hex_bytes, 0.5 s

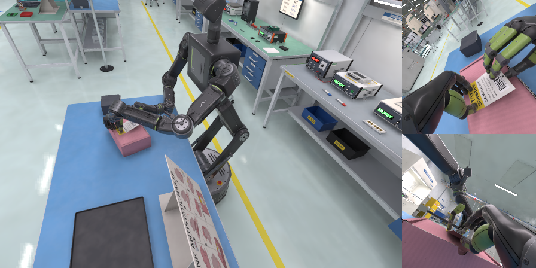R -307 743 895, -71 43 -57, -38 -90 -21, 25, tips 16 24 124, 21 64 126, 4 64 126, -12 63 122, -27 65 109. L -378 761 834, 0 100 0, 66 0 -75, 30, tips 16 -24 125, 21 -69 125, 4 -69 125, -13 -70 122, -27 -72 109. Base. Camera 855, 5 67 74, 100 -8 0

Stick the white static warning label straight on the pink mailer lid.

80A7C0778800800800CA280182C8058008008008008008008008008008008008008057FF7FD800800800B587E77F07F7800800800800800800800800800800800800800800800
